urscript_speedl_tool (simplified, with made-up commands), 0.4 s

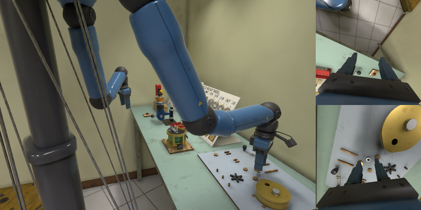R 399 462 649, 0 100 0, -67 0 -74, 37. L -227 364 1198, 2 99 14, -59 -10 80, 64. Base. Camera 527, -1 30 96, 100 3 0

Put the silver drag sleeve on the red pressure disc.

right: speedl(in_tool([0.001, 0.000, 0.002, 0.00, 0.00, 0.00]), a=5)
right: rq_move(193)
left: speedl(in_tool([0.000, 0.000, 0.000, 0.00, 0.00, 0.00]), a=5)
left: rq_move(81)
set_base([0.000, 0.000, 0.000])
